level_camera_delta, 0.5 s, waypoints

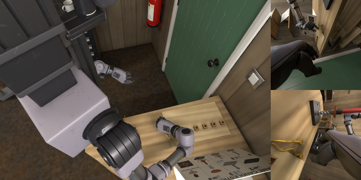R 155 1022 387, 5 67 74, -100 5 2, 12, tips 15 28 124, 22 65 125, 5 44 74, -11 40 66, -27 38 59. L -44 930 666, 71 54 46, -56 1 83, 33, tips 15 -23 124, 23 -70 125, 5 -70 125, -11 -40 66, -27 -38 59. Base. Camera 1100, -1 85 52, 100 1 0

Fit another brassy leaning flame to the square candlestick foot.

R512518515494501501499t500500500i500500500m500500500r500500500l500501500 L500500500500500500501t500501500i500500500m500500500r500500500l500500500 B500500500
